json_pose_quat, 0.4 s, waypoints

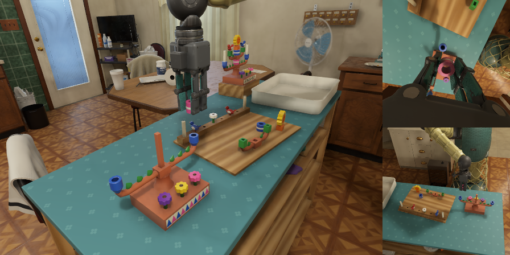R 823 -89 232, 0 0 -100, -99 14 0, 30. Camera 503 370 436, 52 -73 -44, -83 -56 -5
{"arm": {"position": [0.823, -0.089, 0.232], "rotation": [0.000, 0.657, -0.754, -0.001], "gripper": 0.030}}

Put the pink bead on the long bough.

{"arm": {"position": [0.848, -0.005, 0.249], "rotation": [-0.002, 0.654, -0.757, -0.002], "gripper": 0.026}}
